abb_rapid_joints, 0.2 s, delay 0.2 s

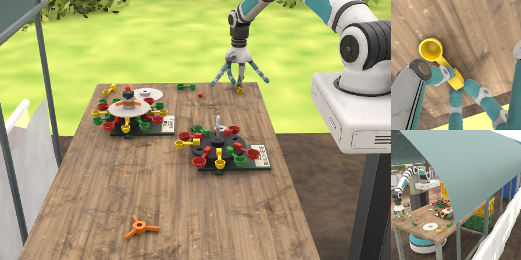R joints 68 65 61 0 55 13, 318 -637 30, 0 1 -100, 15 -99 -1, 19, tips 0 -17 145, 109 -35 133, 11 15 146, -11 14 146, -110 -36 132. Torso joints 725. Base. Camera 491 1125 722, 0 -89 -46, -100 1 -1
MoveAbsJ [68.0,64.8,60.9,0.0,54.5,13.3], vmax, fine, tool0;
g_MoveTo 19.4;
Set_thumb [0.0,-16.9,145.4];
Set_index [108.9,-35.4,132.8];
Set_middle [11.0,14.5,146.1];
Set_ring [-10.8,14.4,146.2];
Set_little [-109.6,-35.7,132.2];
Set_torso [725.0];
Set_base [0.0,0.0,0.0];

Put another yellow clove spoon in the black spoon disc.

MoveAbsJ [66.0,55.8,75.5,-0.2,48.7,10.9], vmax, fine, tool0;
g_MoveTo 3.5;
Set_thumb [0.0,-9.3,141.7];
Set_index [101.6,-33.0,138.7];
Set_middle [6.2,8.3,142.4];
Set_ring [-6.0,8.3,142.3];
Set_little [-100.8,-32.9,139.1];
